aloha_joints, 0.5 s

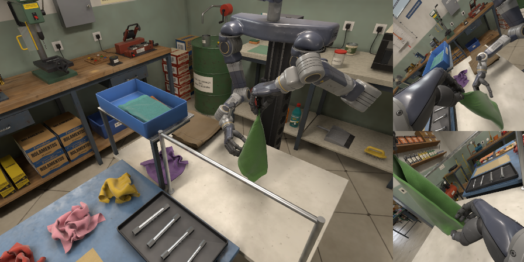R joints -88 18 70 88 46 -44 9, 440 177 164, -11 93 -34, 99 12 1, 30, tips 15 25 124, 21 69 125, 4 69 125, -13 70 122, -28 72 109. L joints 61 86 -61 84 121 -93 -51, 457 229 394, 2 -14 -99, -13 98 -14, 0, tips 15 -41 125, 22 -50 126, 4 -50 126, -12 -47 122, -28 -49 109. Torso joints 627. Base. Camera 1137 610 845, -55 -59 -58, -71 70 -5
[1.057, 1.507, -1.058, 1.464, 2.112, -1.617, -0.887, 0.00, 0.015, -0.041, 0.125, 0.022, -0.050, 0.126, 0.004, -0.050, 0.126, -0.012, -0.047, 0.122, -0.028, -0.049, 0.109, -1.543, 0.318, 1.227, 1.532, 0.807, -0.774, 0.163, 0.31, 0.015, 0.025, 0.124, 0.021, 0.069, 0.125, 0.004, 0.069, 0.125, -0.013, 0.070, 0.122, -0.028, 0.072, 0.109, 0.627, 0.000, 0.000, 0.000]

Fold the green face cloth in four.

[1.056, 1.507, -1.058, 1.463, 2.113, -1.617, -0.887, 0.00, 0.021, -0.080, 0.101, 0.019, -0.027, 0.114, 0.005, -0.036, 0.119, -0.012, -0.047, 0.122, -0.027, -0.049, 0.110, -1.542, 0.325, 1.222, 1.523, 0.801, -0.766, 0.160, 0.31, 0.015, 0.024, 0.124, 0.021, 0.069, 0.125, 0.004, 0.069, 0.125, -0.013, 0.070, 0.122, -0.028, 0.072, 0.109, 0.627, 0.000, 0.000, 0.000]
